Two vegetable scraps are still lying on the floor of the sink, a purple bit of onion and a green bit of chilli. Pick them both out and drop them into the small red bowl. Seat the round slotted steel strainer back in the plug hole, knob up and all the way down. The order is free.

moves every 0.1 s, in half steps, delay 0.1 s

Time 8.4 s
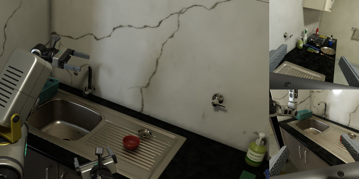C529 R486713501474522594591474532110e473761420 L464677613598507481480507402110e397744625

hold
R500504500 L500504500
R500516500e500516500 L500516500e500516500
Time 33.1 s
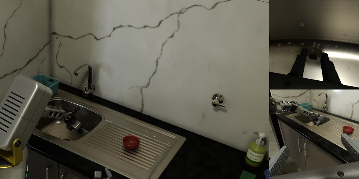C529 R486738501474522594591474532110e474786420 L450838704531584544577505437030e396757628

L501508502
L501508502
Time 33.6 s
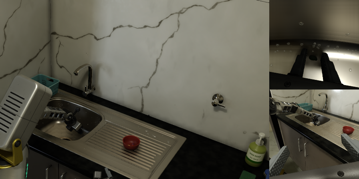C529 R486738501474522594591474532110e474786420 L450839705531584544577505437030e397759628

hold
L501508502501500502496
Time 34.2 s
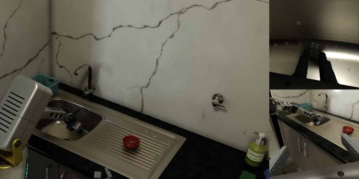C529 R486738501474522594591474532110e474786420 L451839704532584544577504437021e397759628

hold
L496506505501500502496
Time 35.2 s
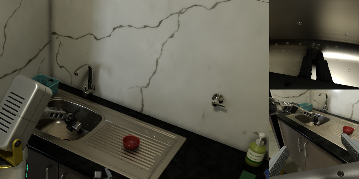C529 R486738501474522594591474532110e474786420 L451839704531584544578504437009e397759628

L491494511496500501500
L492498506
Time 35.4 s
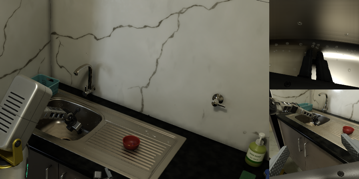C529 R486738501474522594591474532110e474786420 L450839705531584544578504437021e398760628

L494504494497500499500
L491506494497500499500
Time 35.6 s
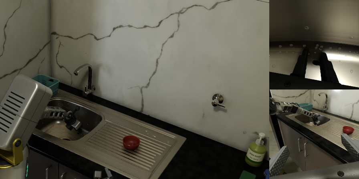C529 R486738501474522594591474532110e474786420 L449839706531585543578503437024e398760628

L490504492497500499500
L489504491497500499500
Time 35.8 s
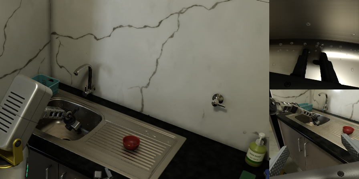C529 R486738501474522594591474532110e474786420 L448839705532585542578502437024e397760628

L487504492
L488504493497500502500
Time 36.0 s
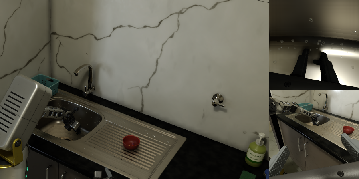C529 R486738501474522594591474532110e474786420 L447840704532585541578501437025e396759628

L489504495
L499502496
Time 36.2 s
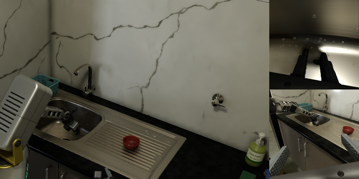C529 R486738501474522594591474532110e474786420 L446840704532586541578501437024e395758628

L511502498
L513504498
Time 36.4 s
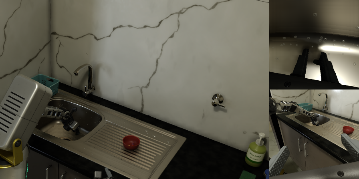C529 R486738501474522594591474532110e474786420 L446840703531586540578501437025e395757628

L512506499499500498500
hold
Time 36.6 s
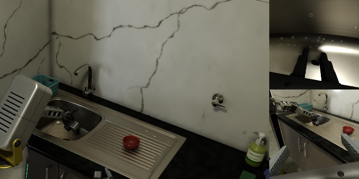C529 R486738501474522594591474532110e474786420 L447840703531586540578501437024e395758628

hold
L502504503
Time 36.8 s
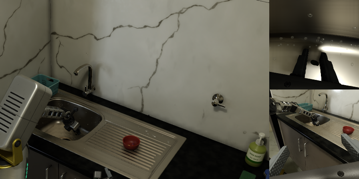C529 R485738501474522594591474532110e474786420 L447840703531586540578501437025e396758628

L495500503
L493500500
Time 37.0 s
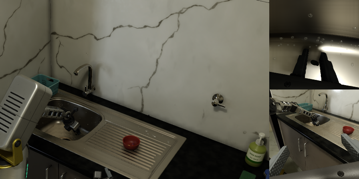C529 R486738501474522594591474532110e474786420 L447840703531587539578501437024e396758628

L489502495
L488502489
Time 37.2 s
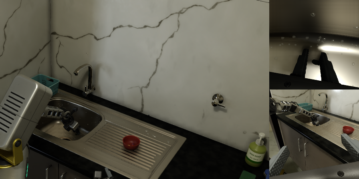C529 R486738501474522594591474532110e474786420 L446840703532586540578500437024e395758628

L486502486
L487502484
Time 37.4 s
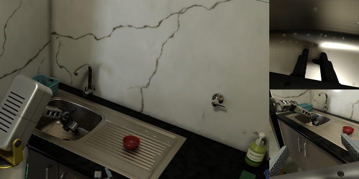C529 R486738501474522594591474532110e474786420 L445840702532586540578501437024e393756628

L490502485498500501500
L491502489
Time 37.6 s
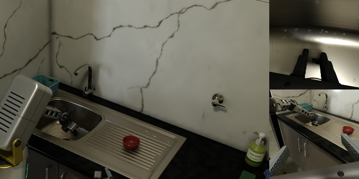C529 R486738501474522594591474532110e474786420 L444840700532586540578501437024e392753629

L492500491
hold
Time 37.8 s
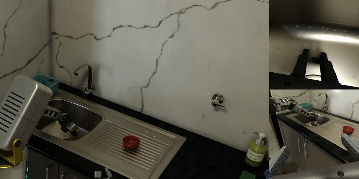C529 R486738501474522594591474532110e474786420 L443840699531586540578501437024e391752629

hold
hold
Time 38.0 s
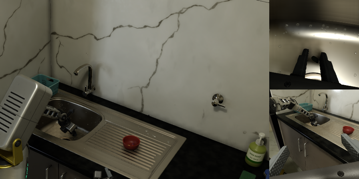C529 R486738501474522594591474532110e474786420 L442840699531586539578501437024e391751629

hold
L502494499500496500500
L502490499498488501500
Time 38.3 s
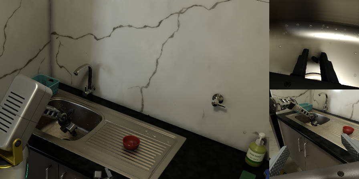C529 R486738501474522594591474532110e474786420 L442840699531586539578501437024e391751629

L502488499496478501500
L502492499494470499500
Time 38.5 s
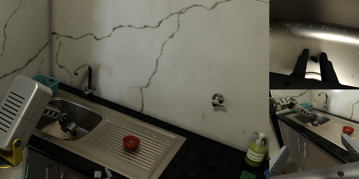C529 R486738501474522594591474532110e474786420 L443839698529587540581500442024e391750629

L500496500494466499500
L498498501493464500500
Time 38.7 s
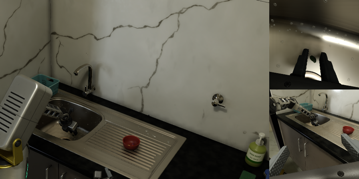C529 R486738501474522594591474532110e474786420 L443838698524588542588499452024e391750629

L498498501493464500500
L498500501493464500500
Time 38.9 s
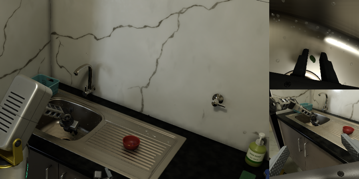C529 R486738501474522594591474532110e474786420 L442838698518589542593498464024e392750629

L498500501493464500500
L497500502494464499500
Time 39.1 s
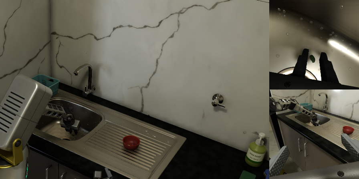C529 R486738501474522594591474532110e474786420 L442838699513590542597497477024e393752629

L497502499494466499500
L497502499493464500500
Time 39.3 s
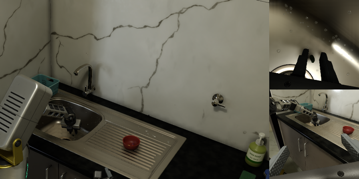C529 R486738501474522594591474532110e474786420 L442838699508591541599496490024e394754629

L499504498493464500500
L497504499493464500500
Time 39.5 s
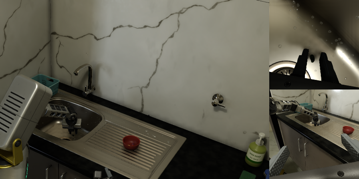C529 R486738501474522594591474532110e474786420 L442838699502592539600496504024e396756629

L497504502494466502500
L498504501494466502500
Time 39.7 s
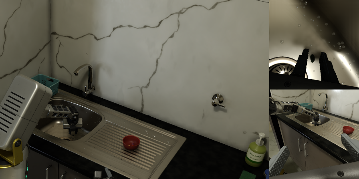C529 R486738501474522594591474532110e474786420 L441838698497593537598496518024e399758628

L499508498494468499500
L497510499494472499500
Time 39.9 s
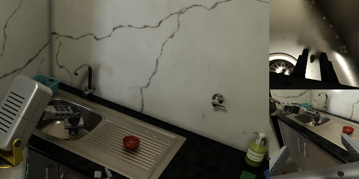C529 R486738501474522594591474532110e474786420 L441839699492594534595497530024e403761627

L498510501497480499500
L500510500498488501500
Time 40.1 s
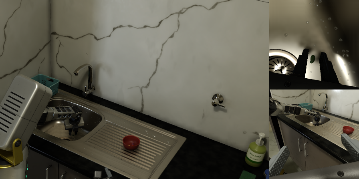C529 R486738501474522594591474532110e474786420 L441840698490595531592497539024e406763627

hold
L499506498
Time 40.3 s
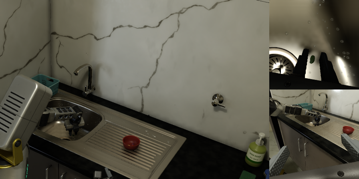C529 R486738501474522594591474532110e474786420 L441840699488595530590497543024e409764626

L500506500500500500500
hold
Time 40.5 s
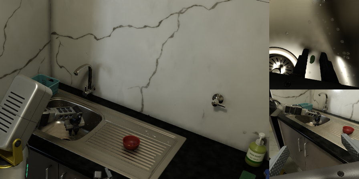C529 R486738501474522594591474532110e474786420 L441840699488595530590497543024e409764626

hold
L499502498
L501498497
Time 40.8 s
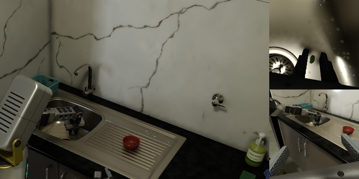C529 R486738501474522594591474532110e474786420 L441840699488595530590497543024e409764626

L501502497
L499506498
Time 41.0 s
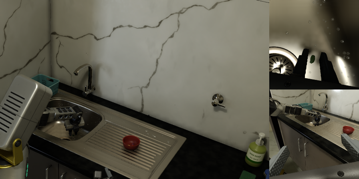C529 R486738501474522594591474532110e474786420 L441840698488595530590497543024e408764626

hold
hold
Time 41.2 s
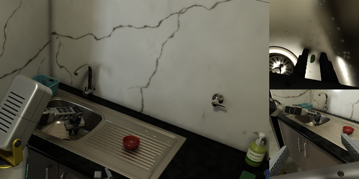C529 R486738501474522594591474532110e474786420 L441841698488595531590497543025e408764626

L500506500498500501484
hold
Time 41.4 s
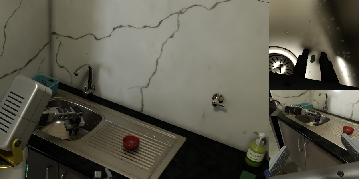C529 R486738501474522594591474532110e474786420 L441841698489595531590497543025e408764626

hold
L496506498501502502497
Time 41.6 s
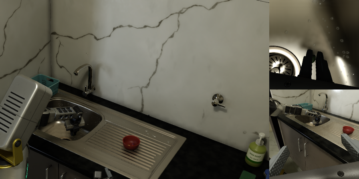C529 R486738501474522594591474532110e474786420 L441841698489595530590497543009e409764626

hold
L494506499498500501500
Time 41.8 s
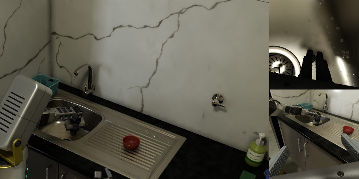C529 R486738501474522594591474532110e474786420 L441841698489594531590497543008e408764626

L497506499
hold
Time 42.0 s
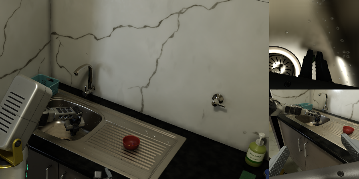C529 R486738501474522594591474532110e474786420 L441841698489595531590497543008e408764626

hold
L499492498
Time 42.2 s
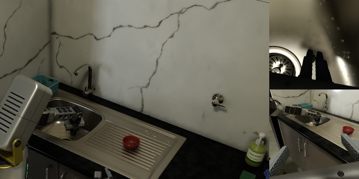C529 R486738501474522594591474532110e474786420 L441841698489595530590497543008e408764626

L502476496
L509454492500506500500
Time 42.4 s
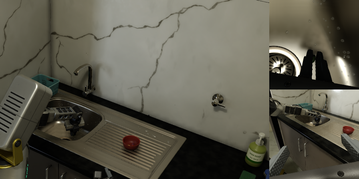C529 R486738501474522594591474532110e474786420 L441840698488595530590497543008e408763626

L515436483500512500500
L524424472500516500500
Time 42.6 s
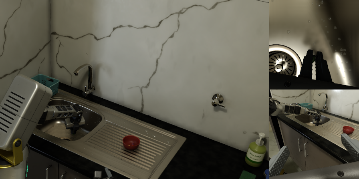C529 R486738501474522594591474532110e474786420 L442836697489595530591497541008e405760627

L535418462500520500500
L543416457500524500500
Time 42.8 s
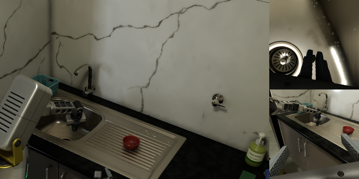C529 R486738501474522594591474532110e474786420 L444827694491595531593497536008e400755629

L549418455500528500500
L553420453500530500500
